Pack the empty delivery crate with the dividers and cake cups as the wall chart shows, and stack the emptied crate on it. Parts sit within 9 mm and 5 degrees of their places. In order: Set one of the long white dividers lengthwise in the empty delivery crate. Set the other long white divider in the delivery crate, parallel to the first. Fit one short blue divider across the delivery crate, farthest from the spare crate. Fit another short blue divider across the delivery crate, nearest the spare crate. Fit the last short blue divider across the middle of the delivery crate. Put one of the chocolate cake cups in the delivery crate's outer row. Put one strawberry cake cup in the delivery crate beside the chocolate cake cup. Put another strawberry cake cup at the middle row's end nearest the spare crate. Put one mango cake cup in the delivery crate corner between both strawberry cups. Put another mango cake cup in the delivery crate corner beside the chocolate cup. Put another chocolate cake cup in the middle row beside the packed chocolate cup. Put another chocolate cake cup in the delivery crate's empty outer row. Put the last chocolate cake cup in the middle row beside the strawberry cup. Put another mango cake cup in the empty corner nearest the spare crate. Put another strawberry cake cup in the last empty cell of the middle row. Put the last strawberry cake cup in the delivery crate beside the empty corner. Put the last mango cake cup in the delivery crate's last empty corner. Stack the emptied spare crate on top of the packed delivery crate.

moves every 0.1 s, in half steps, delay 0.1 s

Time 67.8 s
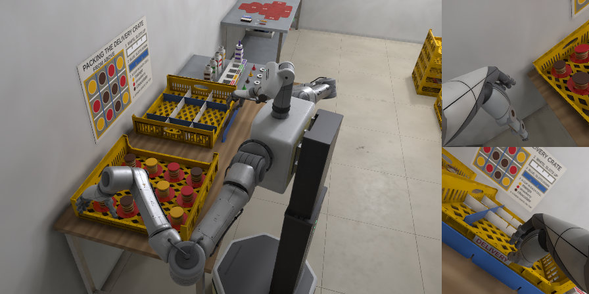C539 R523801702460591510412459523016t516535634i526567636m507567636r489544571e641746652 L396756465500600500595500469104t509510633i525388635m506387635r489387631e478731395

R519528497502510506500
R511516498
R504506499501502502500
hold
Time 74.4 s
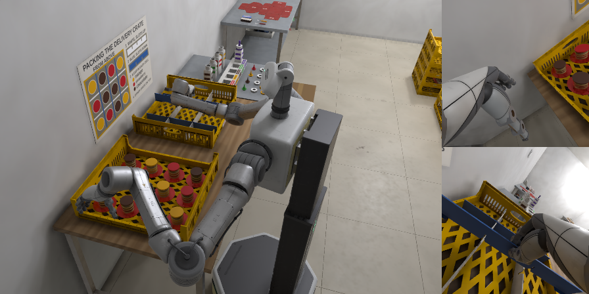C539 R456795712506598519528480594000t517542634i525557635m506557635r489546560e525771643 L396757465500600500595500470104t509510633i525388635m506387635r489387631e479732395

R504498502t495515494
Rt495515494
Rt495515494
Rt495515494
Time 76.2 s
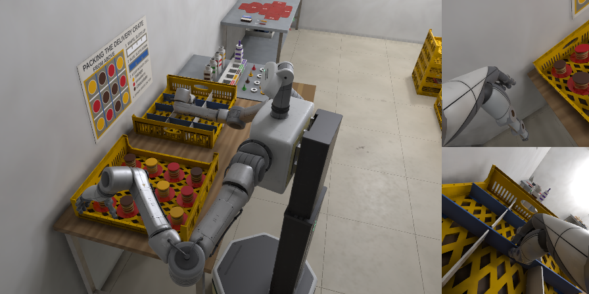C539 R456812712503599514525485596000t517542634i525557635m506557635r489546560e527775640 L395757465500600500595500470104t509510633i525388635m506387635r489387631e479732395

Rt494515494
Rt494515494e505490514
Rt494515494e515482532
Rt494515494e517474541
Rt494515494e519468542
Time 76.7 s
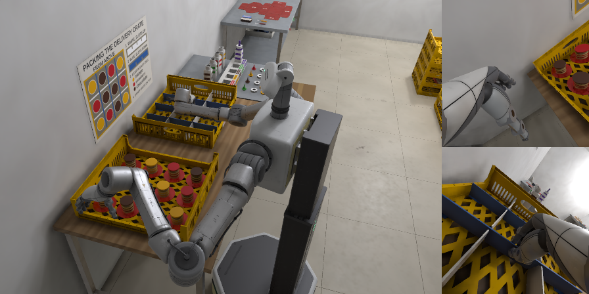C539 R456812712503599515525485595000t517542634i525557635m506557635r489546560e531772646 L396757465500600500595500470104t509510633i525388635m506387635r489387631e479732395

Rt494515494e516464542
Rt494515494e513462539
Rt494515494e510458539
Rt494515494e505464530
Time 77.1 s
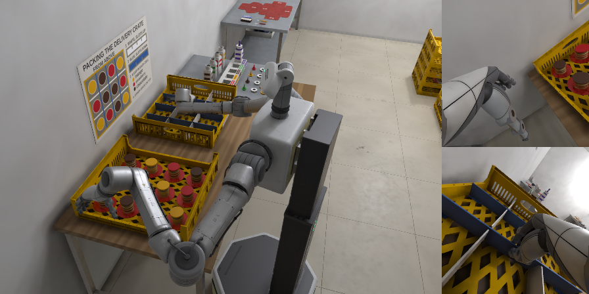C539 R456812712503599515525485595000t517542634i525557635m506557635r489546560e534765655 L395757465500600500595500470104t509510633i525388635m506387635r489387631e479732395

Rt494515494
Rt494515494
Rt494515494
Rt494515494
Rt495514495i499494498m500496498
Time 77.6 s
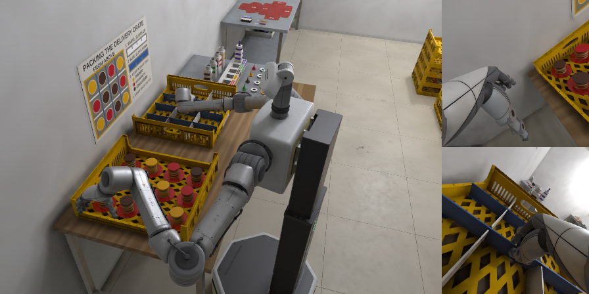C539 R456812712503599514525485596000t517542634i525557635m506557635r489546560e535762657 L395757465500600500595500470104t509510633i525388635m506387635r489387631e479732395

Rt497506498i500497499m500498499
R503500500t500499500i499500500m499500500
Ri500501500m500501500
Rm500501500
Rt500500499i500501500m500501500
Rt500499500i500502500m500502500
R503488500t499494500i500507500m500507500r500499502
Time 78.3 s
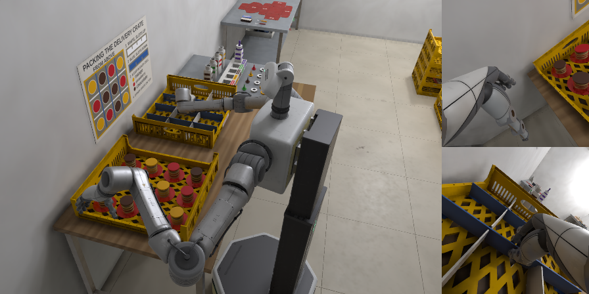C539 R456812712503599514525485596002t517540634i525559635m506558635r489546560e535763657 L396757465500600500595500470104t509510633i525388635m506387635r489387631e479732395

R503470500t498490500i500511500m500511500r500498505
R502446499t498488500i500513500m500513500r500499506
R502424493t498488500i500512500m500512500r500499506
R503408479500498500500t498489500i500511500m500512500r500499506e503470519
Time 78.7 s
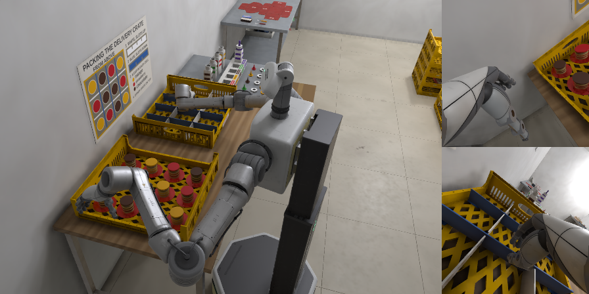C539 R456801712503599515525485596029t515528634i525573635m506573635r489545567e536760659 L395757465500600500595500470104t509510633i525388635m506387635r489387631e479732395

R502404460498494501500t498489500i500511500m500511500e506472519
R504416438497492500500t498489500i500511500m500511500e505484512
R503436415497490500500t498488500i500511500m500511500r500500501e501498502
R501458401497486500500t498488500i500511500m500511500e499508496
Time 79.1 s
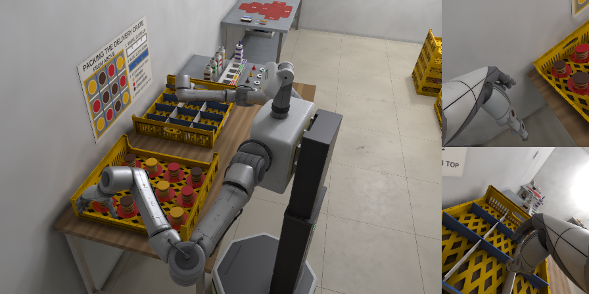C539 R456784699501599514520486597056t513514634i525586635m506587635r489544571e538757662 L396757465500600500595500470104t509510633i525388635m506387635r489387631e479732395

R498474392494482500500t498489500i500511500m500511500e507468520
R500492391494480500500t499492500i500509500m500509500e509432537
R505500391495482497500t499497500e502426533
R507506390493482498500t500499500e490440519
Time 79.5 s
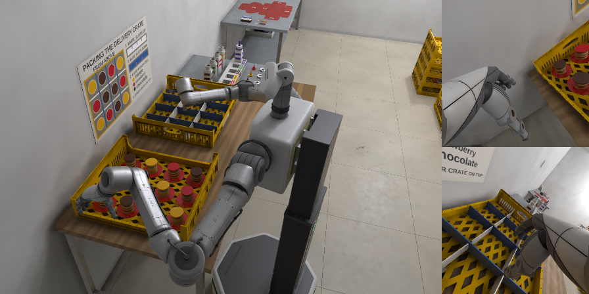C539 R456781676499599512507488599079t511503634i525598635m506598635r489544571e540747667 L396756465500600500595500470104t509510633i525388635m506387635r489387631e479731395

R507506390493482498500e484450512
R508508389493480498500e478456506
R508506389493480498500e469460498
R511506389493480498500e465464494
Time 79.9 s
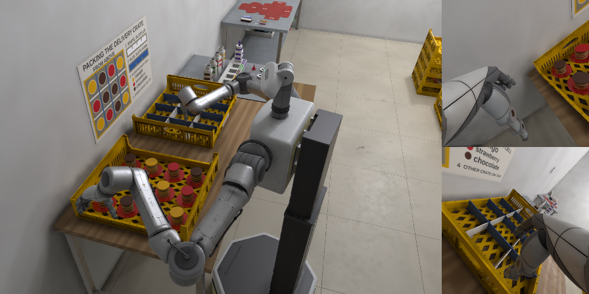C539 R457783652498600509492490599080t511503634i525599635m506599635r489544571e536737669 L395757465500600500595500470104t509510633i525388635m506387635r489387631e478732395

R517506389493482498500e460468488
R520508389493482498500e456470483
R520506389493480498500e452472479
R521506391495480497500e448476474
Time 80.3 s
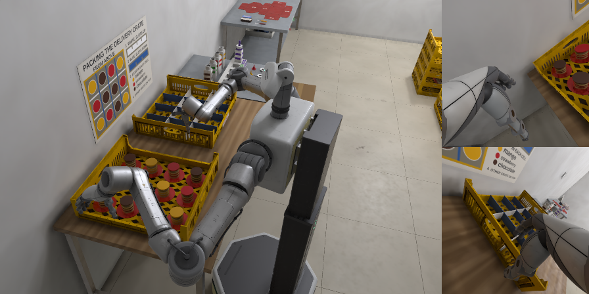C539 R460784628498600506478494597080t511503634i525599635m506599635r489544571e527731666 L395757465500600500595500470104t509510633i525388635m506387635r489387631e478731395

R525506392495482497500e444474470
R527508391496482498500e441480464
R530506391496480498500e439478458
R532506392495480497500e437480449
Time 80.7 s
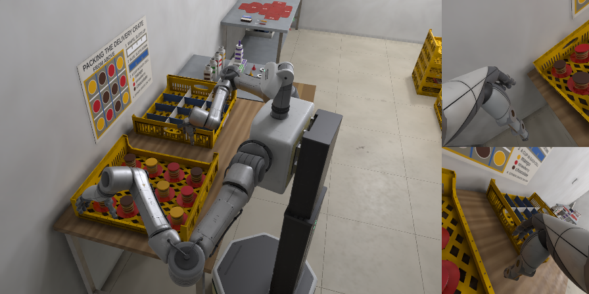C539 R466786605498600504465496594080t511503634i525599635m506599635r489544571e514726658 L395757465500600500595500470104t509510633i525388635m506387635r489387631e478731395

R532506392495482497500e433476442
R531508393495484497500e425460427
R531510393496486498500e422444417
R529522405497490497500e429450413
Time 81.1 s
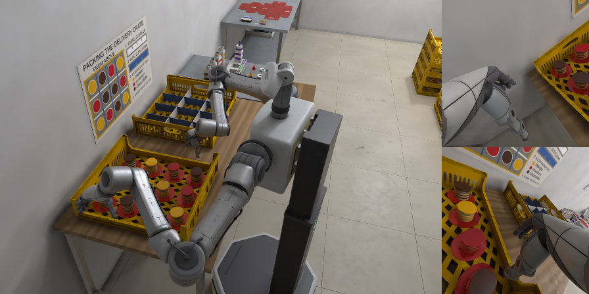C539 R472788582499600501454499589080t511503634i525599635m506599635r489544571e499719643 L395757465500600500595500470104t509510633i525388635m506387635r489387631e478731395

R525540425497494497500e443468417
R517546453e464492441
R508540479e484512469
R505526496
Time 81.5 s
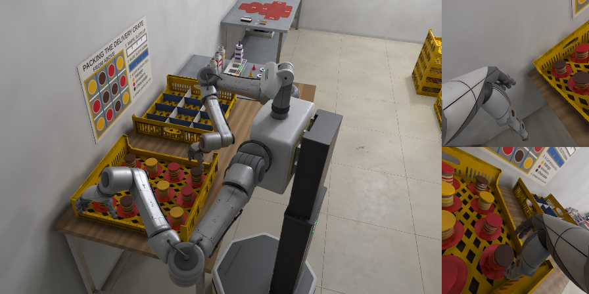C539 R475796571500600500451499587080t511503634i525599635m506599635r489544571e491715631 L395757465500600500595500470104t509510633i525388635m506387635r489387631e478731395

hold
hold
hold
hold
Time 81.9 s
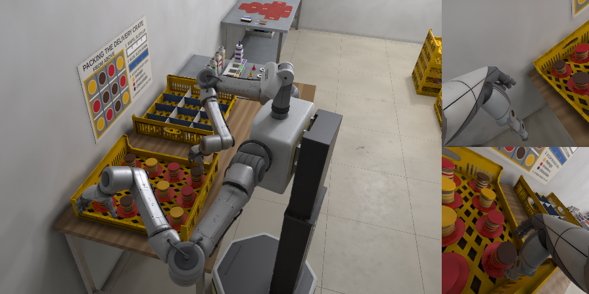C539 R475798571500600500451500587080t511503634i525599635m506599635r489544571e490717630 L396757465500600500595500469104t509510633i525388635m506387635r489387631e478731395

hold
R500510500500498500500t500502500i500498500m500497500
R500522500t501505500i500495500m500495500
R501534502m500495500
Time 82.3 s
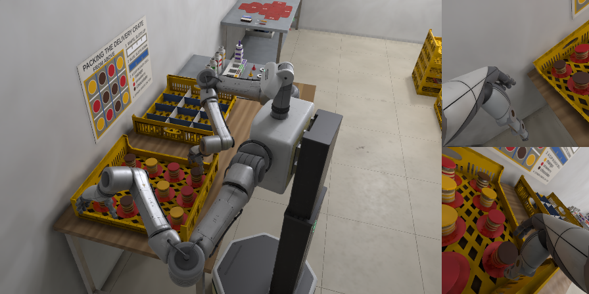C539 R475800570500600500451500587078t511504634i525598635m506598635r489544571e490718630 L396757465500600500595500470104t509510633i525388635m506387635r489387631e478731395

R503542503t501505500i500495500m500495500
R503536500t501505500i500495500m500495500
R503526500i500495500m500495500
R503514500t501504500i500495500m500495500
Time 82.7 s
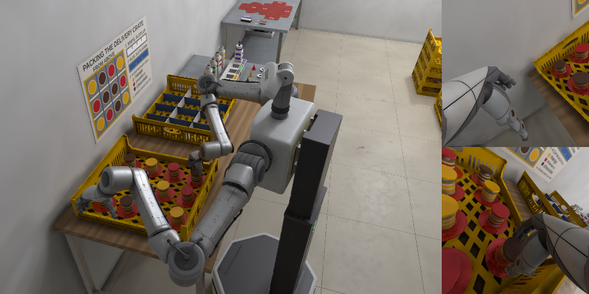C539 R475808570500600500451500587063t512511634i525590635m506590635r489544571e491725629 L395757465500600500595500470104t509510633i525388635m506387635r489387631e478731395

Rt501504500i500495500m500495500
Rt501504500i500495500m500495500
Rt501504500i500495500m500496500
Rt501504500i500495500m501496500
Rt500500501i501500500m501500500
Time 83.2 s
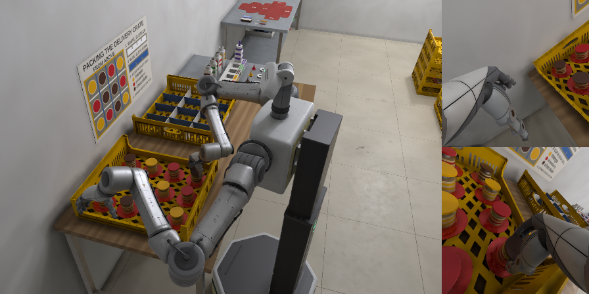C539 R475809571500600500451500587053t513515634i525584636m506585635r489544571e491725629 L395757465500600500595500470104t509510633i525388635m506387635r489387631e478731395

Rt500505500i500499500m500499500
Rt501510499i500497499m500497499r500500497
Rt501513498i499495499m499495499
Rt501511499i499494499r500500497
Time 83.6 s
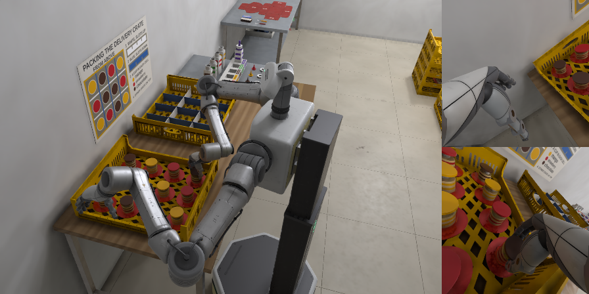C539 R475809571500600500451500587052t513516634i526584635m507585635r489544569e491725629 L395757465500600500595500470104t509510633i525388635m506387635r489387631e478731395

R503496500t501511499i499492500m500493499r500500497
R503482500t501511499r500500497
R501462502t501511499r500500497e497472500
R500436506t501512499i500494499r500501497e498448507
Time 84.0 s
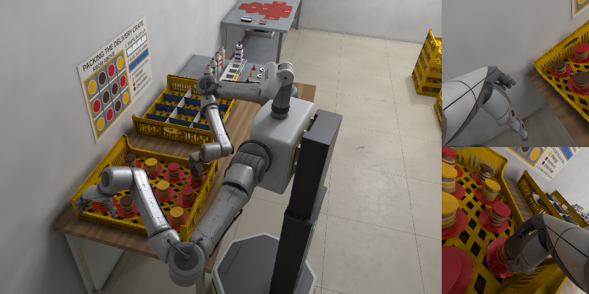C539 R475806571500600500451500587051t513516634i525583636m507583635r489544566e490722629 L395757465500600500595500470104t509510633i525388635m506387635r489387631e478731395

R498414510t501512499r500501497e503434516
R491402524t501513498r500501497e513418526 Le498502501
R485400537e521388530
R475410557500498500500t501513498r500501498e537386542
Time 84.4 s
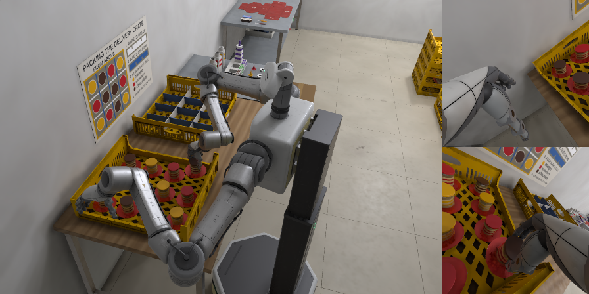C539 R473788574500600500451500587051t513516634i526583636m507583635r489545562e493704634 L395757465500600500595500470104t509510633i525388635m506387635r489387631e478732395

R467424574e553414557
R460446588500498500500
R456466598501498502500
R454484602501496502500
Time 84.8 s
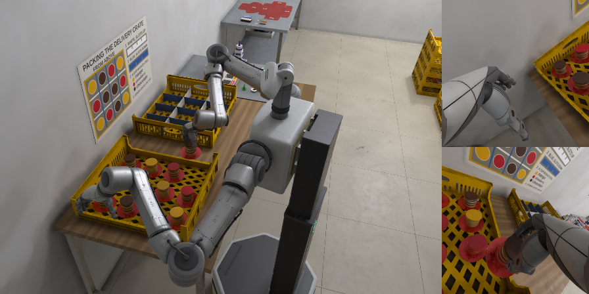C539 R465774590500600499449500586051t513516634i526583636m507583635r489546561e506691648 L396756465500600500595500469104t509510633i525388635m506387635r489387631e478732395

R454494602
R455500603501498502500
R457502605501498502500
R463502607501496502500
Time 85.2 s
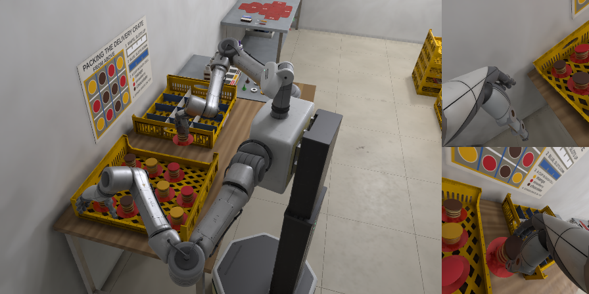C539 R456773610500600500448500585051t513516634i526583636m507583635r489546560e515691657 L395757465500600500595500469104t509510633i525388635m506387635r489387631e478732395

R469502610
R479502612500498503500
R490502613500498503500
R503502612501498502500e560502532
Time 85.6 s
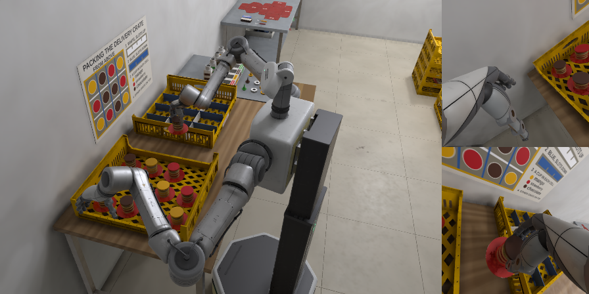C539 R448774636500600500446500584051t513516634i526583636m507583635r489546560e531693668 L395757465500600500595500469104t509510633i525388635m506387635r489387631e479732395

R514502610501496502500e563500530
R527502609e568500528
R537500609501498502500e572502527
R549500604e578498525
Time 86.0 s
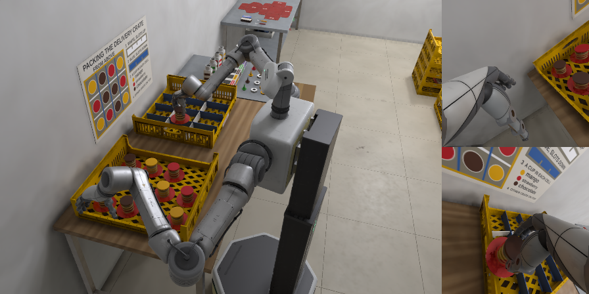C539 R452774660500600500444500583051t513516634i526583636m507583635r489546560e546692674 L395757465500600500595500469104t509510633i525388635m506387635r489387631e479732395

R559502600500498500500e579498521
R566502593500496500500e582502518
R572500588e584498514
R578500586500498503500e585496508
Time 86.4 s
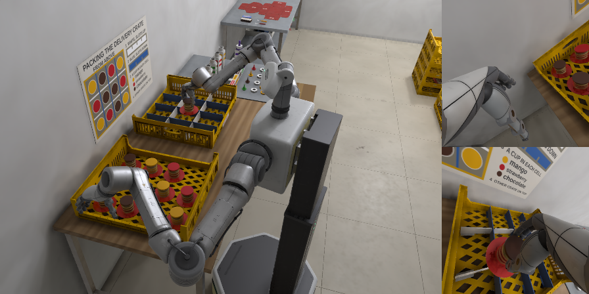C539 R464775681500600500442500581051t513516634i526583636m507583635r489546560e564692678 L396757465500600500595500469104t509510633i525388635m506387635r489387631e479732395

R578500583e581496504
R578502583500498500500e575498500
R578504583e570498497
R577512581500498500500e560500495
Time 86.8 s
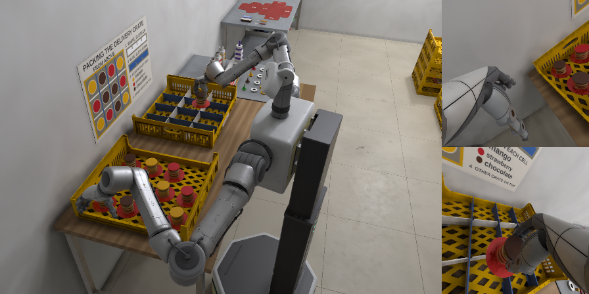C539 R480776699500600500440500580051t513516634i526583636m507583635r489546560e581691678 L396756465500600500595500470104t509510633i525388635m506387635r489387631e478732395

R573526577e547504496
R558546563
R542562545
R524556524
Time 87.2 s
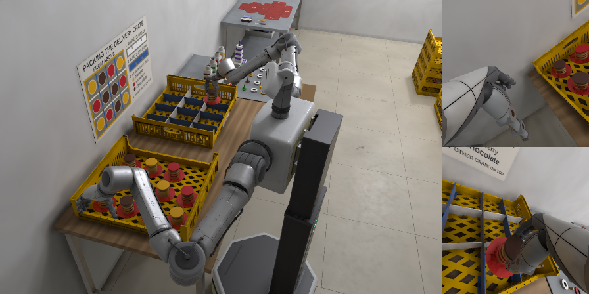C539 R494783714500600500440500580051t513516634i526583636m507583635r489546560e588693678 L396756465500600500595500470104t509510633i525388635m506387635r489387631e478732395

R509540508
R503520500
hold
hold
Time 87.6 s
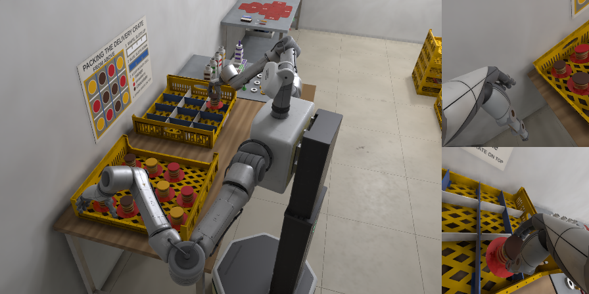C539 R496791717500600500440500580051t513516634i526583636m507583635r489546560e588696679 L396756465500600500595500470104t509510633i525388635m506387635r489387631e478732395

hold
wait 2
R500496497
hold
hold
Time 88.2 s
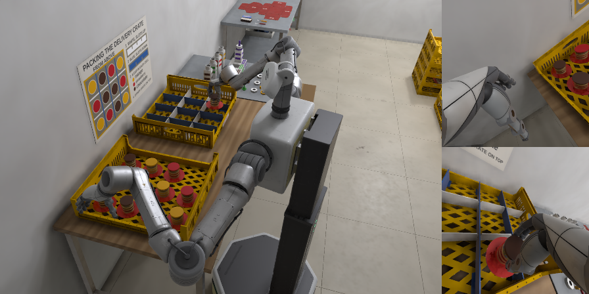C539 R496791716500600500440500580051t513516634i526583636m507583635r489546560e588696679 L396756465500600500595500470104t509510633i525388635m506387635r489387631e478732395

R502498499
Rt503512499i499494499r500501500
Rt504512499
R502504499500498500500t504512499
R503514497t504512499i499494499
R503530497t504512499
R502546499t504512499
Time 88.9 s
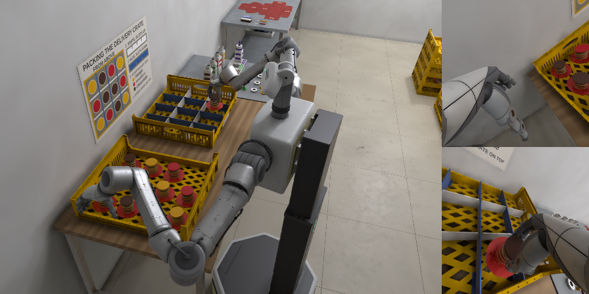C539 R496793716500600500439500579051t513516634i526583635m507583635r489547560e587698679 L396756465500600500595500470104t509510633i525388635m506387635r489387631e478732395

R503554500t504512499
R503552500t504512499
R502544499t504512499
R502532499t504513499
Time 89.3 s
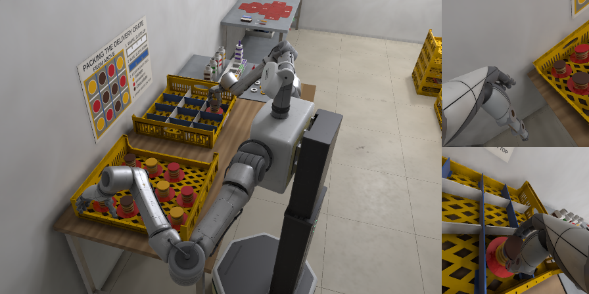C539 R496805716500600500439500579051t513516634i526583635m507583635r489547560e584705680 L396756465500600500595500470104t509510633i525388635m506387635r489387631e478732395

R502516499t504513499e486508502
R502504499t504512499
Rt504512499
Rt504512498
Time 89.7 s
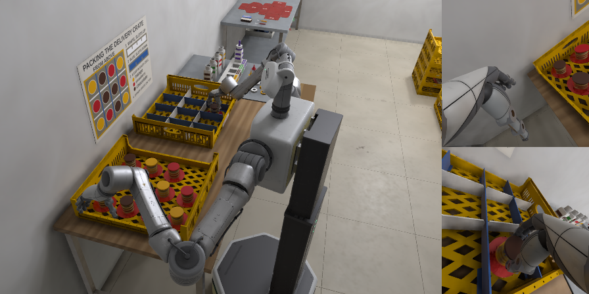C539 R496808716500600500439500579051t513516634i526583635m507583635r489547560e582706680 L396756465500600500595500470104t509510633i525388635m506387635r489387631e478732395

Rt504512498
R502500499t502506500i499497500m500497500
Rt500500501i500499500m500499500
Rt500499500i500501500m500501500
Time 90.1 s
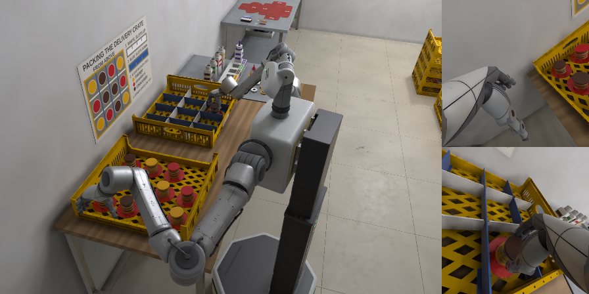C539 R496809716500600500439500579052t513516634i525583635m507584635r489547560e582706680 L396756465500600500595500470104t509510633i525388635m506387635r489387631e478732395

hold
Rt500500499i500502500m500502500
Rt500499500
R503490500t499495500i500505500m500505500
R502474499t499493500i500508500m500508500r500498505
R500452497t499491500i500511500m500510500r500497507
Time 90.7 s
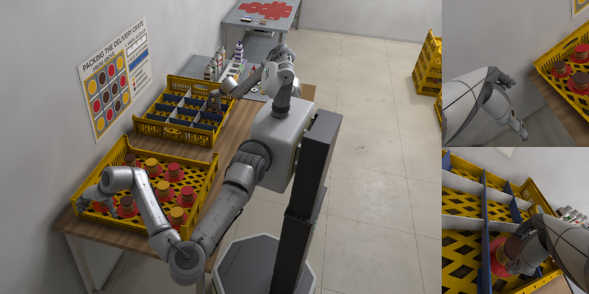C539 R496807716500600500439500579060t512512634i526588636m507588635r489547561e583704680 L396756465500600500595500470104t509510633i525388635m506387635r489387631e478732395

R499430490t499493500i500509500m500509500r500497507
R493420471500496500500i500506500r500499506
R481424442500492500500
R472442420499490498500
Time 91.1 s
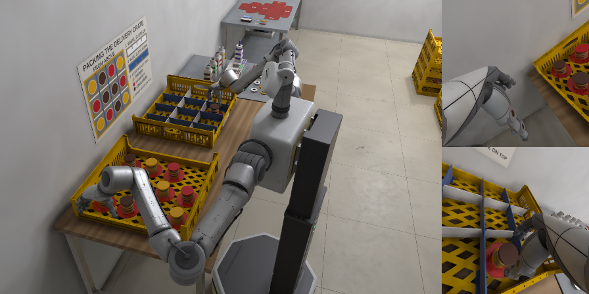C539 R495793712499600500438499578078t511504634i526598636m507598635r489543569e588697679 L396756465500600500595500470104t509510633i525388635m506387635r489387631e478732395

R466466404499486498500r500500501e486486499
R464484399500480500500r500500501e477494501
R464494396500474500500e473498503
R464496396499472498500
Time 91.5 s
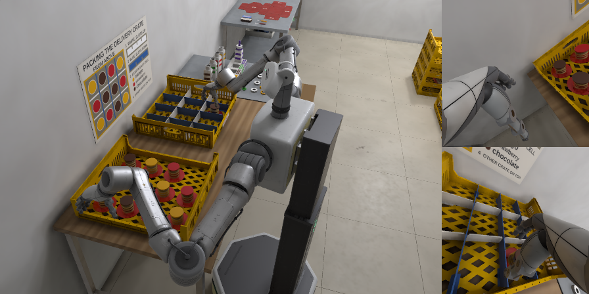C539 R487787692500600501429499570079t511503634i526599636m507598635r489544571e585695679 L396757465500600500595500470104t509510633i525388635m506387635r489387631e478732395

R464496396499472498500
R465496397500472500500
R467496396498472501500
R466496394497472500500e448504501
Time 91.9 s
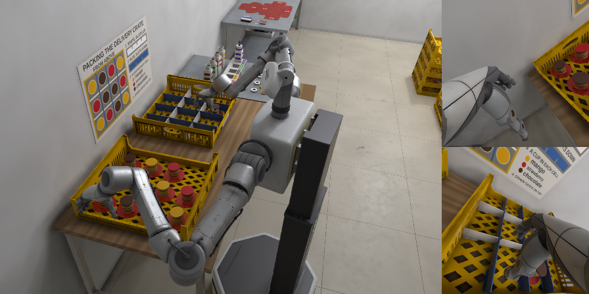C539 R479786669500600501416500554079t511503634i526599636m507598635r489544571e577697680 L396757465500600500595500470104t509510633i525388635m506387635r489387631e478732395

R465496397499474498500e438502499
R464496399500474500500e438508499
R464496396498472501500e435510496
R465496397498472501500e428508491
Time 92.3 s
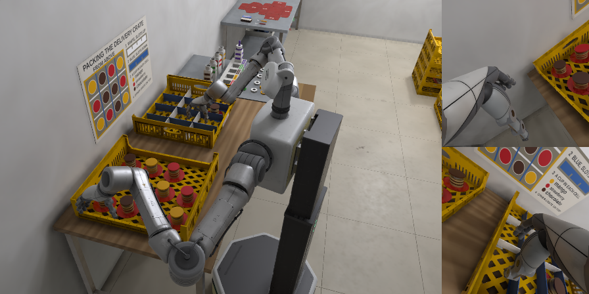C539 R472785650500600501408500538079t511503634i526599636m507598635r489544571e567697679 L396757465500600500595500470104t509510633i525388635m506387635r489387631e478732395

R467494396498472501500
R465494397498472501500
R465496397499472498500
R465496397499474498500e417504475
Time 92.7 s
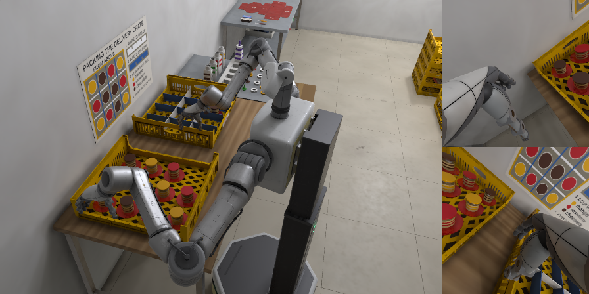C539 R463785624500600500401500515079t511503634i526599636m507598635r489544571e547700676 L396757465500600500595500470104t509510633i525388635m506387635r489387631e478732395

R465494397498474501500e416502468
R465496397498472501500e416502465
R465494397498472501500e415504458
R467502399498476501500e415510452
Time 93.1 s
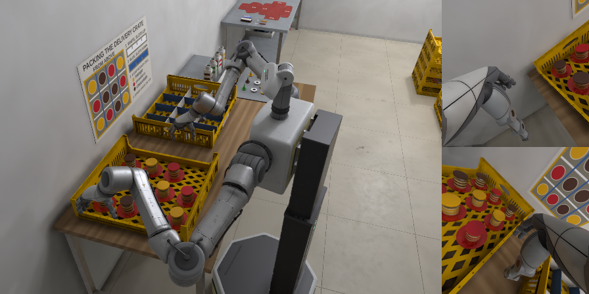C539 R455784602501600500400501495079t511503634i526599636m507598635r489544571e529700668 L395756465500600500595500470104t509510633i525388635m506387635r489387631e478732395

R468514400500480500500
R471532413500486500500
R480552435498490501500
R490558461
